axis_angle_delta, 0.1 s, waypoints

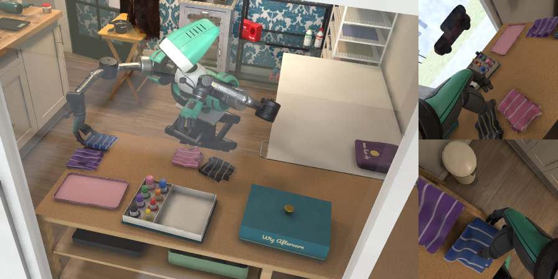R 669 -157 811, -28 63 -72, 29 -66 -69, 68, tips 15 5 125, 24 88 125, 7 88 125, -10 41 66, -21 39 60. L 493 278 990, -1 -1 -100, -100 -7 1, 24, tips 15 -27 124, 24 -66 125, 6 -66 125, -10 -40 66, -22 -39 59. Base. Camera 1626 1172 1993, -67 -45 -59, -60 80 7

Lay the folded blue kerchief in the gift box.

right position: -0.1 0.3 1.6; rotation: -0.92 -0.39 -0.01 3.0; gripper: 6.8; thumb: 0.0 0.0 0.0; index: 0.0 0.0 0.0; middle: 0.0 0.0 0.0; ring: 0.0 0.0 0.0; little: 0.0 0.0 0.0
left position: 0.1 0.0 0.0; rotation: -0.23 0.97 -0.01 0.5; gripper: 2.4; thumb: 0.0 0.0 0.0; index: 0.0 0.0 0.0; middle: 0.0 -0.1 0.0; ring: 0.0 0.0 0.0; little: 0.0 0.0 -0.1
base: 0.0 0.0 0.0
